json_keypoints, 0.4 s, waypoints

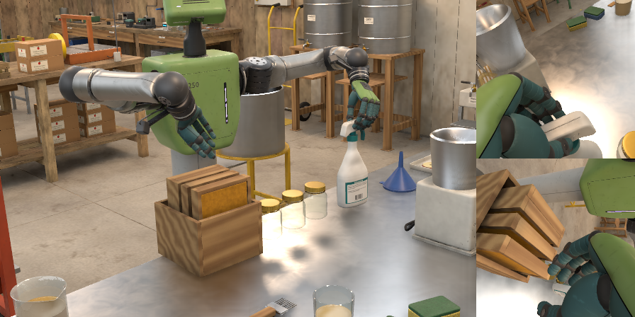R 543 -254 1177, 21 54 -81, -97 19 -13, 33, tips 15 23 124, 21 71 126, 4 71 126, -12 72 122, -28 74 109. L 422 328 1126, -3 -37 -93, -100 9 -1, 18, tips 16 -28 124, 22 -62 125, 4 -61 125, -12 -60 122, -28 -57 109. Camera 1857 -992 1626, -81 51 -30, 54 84 -4
{"right": {"points": [517.1, -318.4, 1275.0, 568.7, -258.8, 1180.6, 516.9, -248.5, 1173.9], "thumb": [15.0, 22.7, 124.5], "index": [21.1, 70.8, 125.6], "middle": [4.1, 71.1, 125.6], "ring": [-12.4, 71.5, 121.9], "little": [-27.6, 73.5, 109.2]}, "left": {"points": [424.7, 372.6, 1237.5, 402.7, 329.8, 1125.9, 440.5, 326.2, 1126.3], "thumb": [16.2, -28.5, 124.4], "index": [22.2, -61.7, 125.4], "middle": [4.2, -61.1, 125.2], "ring": [-12.2, -59.9, 121.8], "little": [-27.6, -57.5, 109.0]}}

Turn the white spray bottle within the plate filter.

{"right": {"points": [516.7, -318.4, 1274.9, 568.4, -258.8, 1180.5, 516.5, -248.5, 1173.7], "thumb": [15.0, 22.0, 124.5], "index": [20.4, 70.6, 125.5], "middle": [4.1, 71.0, 125.7], "ring": [-12.3, 71.8, 122.0], "little": [-27.6, 73.7, 109.2]}, "left": {"points": [415.5, 372.2, 1239.5, 389.9, 333.8, 1128.1, 411.3, 325.5, 1128.4], "thumb": [16.9, -63.6, 109.4], "index": [20.3, -42.1, 117.3], "middle": [4.0, -51.6, 121.3], "ring": [-11.9, -53.8, 119.9], "little": [-25.6, -56.5, 109.0]}}
